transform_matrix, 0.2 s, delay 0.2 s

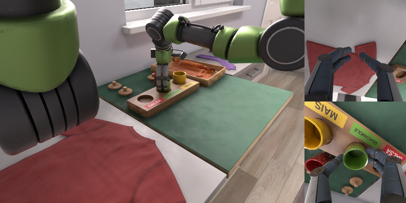R 452 -231 853, 0 0 -100, -66 75 0, 49, tips 0 -34 145, 12 33 147, -12 33 146. L 517 180 921, 0 0 -100, 28 -96 0, 19, tips 0 19 145, 12 -17 146, -12 -17 147. Base. Camera -63 250 1173, 67 -55 -50, -65 -76 -3
right matrix: -0.754 -0.656 0.003 0.452 -0.656 0.754 0.000 -0.231 -0.002 -0.002 -1.000 0.853; gripper: 0.049; thumb: 0.000 -0.034 0.145; index: 0.012 0.033 0.147; middle: -0.012 0.033 0.146
left matrix: 0.959 0.283 0.002 0.517 0.283 -0.959 -0.001 0.180 0.002 0.002 -1.000 0.921; gripper: 0.019; thumb: 0.000 0.019 0.145; index: 0.012 -0.017 0.146; middle: -0.012 -0.017 0.147
base: 0.000 0.000 0.000

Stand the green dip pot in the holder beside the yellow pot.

right matrix: -0.762 -0.647 0.002 0.453 -0.647 0.762 -0.001 -0.232 -0.001 -0.002 -1.000 0.873; gripper: 0.065; thumb: 0.000 -0.043 0.145; index: 0.012 0.042 0.146; middle: -0.012 0.042 0.146
left matrix: 0.959 0.283 0.002 0.517 0.283 -0.959 -0.002 0.180 0.002 0.002 -1.000 0.922; middle: -0.012 -0.018 0.147
